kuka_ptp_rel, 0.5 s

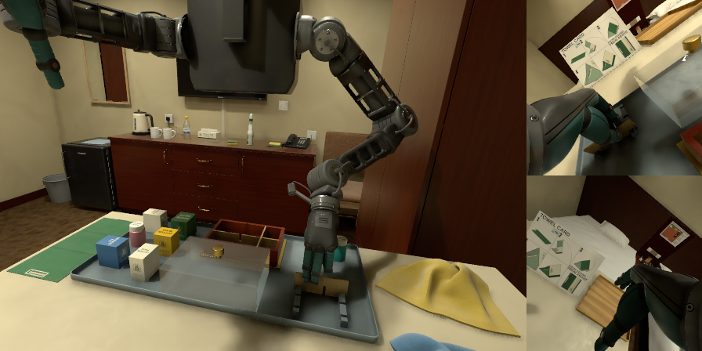R joints 90 33 -83 94 -122 79 -118, 629 -92 1212, 0 0 -100, 100 0 0, 96, tips 15 -12 123, 21 106 124, 4 106 125, -13 107 122. L joints -19 47 -27 118 -9 -45 58, 387 262 844, 13 0 -99, -99 2 -13, 2, tips 15 -38 125, 24 -55 126, 7 -54 126, -10 -41 66. Torso joints 489. Camera 862 239 1204, -94 -18 -30, -20 98 4

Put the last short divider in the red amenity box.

R: PTP_REL {A1 -0.05, A2 0.00, A3 -0.03, A4 -0.02, A5 -0.06, A6 -0.06, A7 0.01}
L: PTP_REL {A1 0.02, A2 10.70, A3 2.00, A4 10.77, A5 10.02, A6 -2.36, A7 -2.46}
L: GRIP(0.0)
L: SET_thumb({thumb_x 3.0, thumb_y -20.0, thumb_z -8.6})
L: SET_index({index_x -1.7, index_y 6.7, index_z -3.5})
L: SET_middle({middle_x -0.9, middle_y 8.0, middle_z -4.9})
L: SET_ring({ring_x 0.2, ring_y 0.1, ring_z -3.5})
